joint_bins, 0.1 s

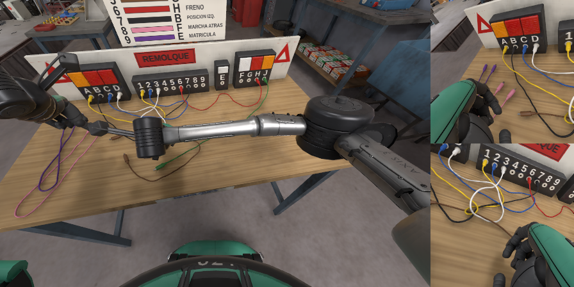R joints 81 4 -93 101 -145 85 -72, 414 178 53, 1 25 -97, 100 -4 0, 13, tips 17 27 106, 17 67 108, 6 43 75, -10 40 66, -21 39 59. L joints 105 92 -99 135 -128 81 -79, 437 355 139, 19 -16 -97, -63 -77 0, 13, tips 17 -27 107, 17 -66 108, 6 -44 74, -10 -40 66, -21 -39 60. Torso joints 256. Base. Head 0 46. Camera 128 0 452, 61 0 -79, 0 -100 0

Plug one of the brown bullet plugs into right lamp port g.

127 122 130 109 127 128 130 33 128 128 128 128 128 128 128 128 128 128 128 128 128 128 128 127 128 127 128 127 127 128 35 128 128 128 128 128 128 128 128 128 128 128 128 128 128 128 129 128 128 128 128 128
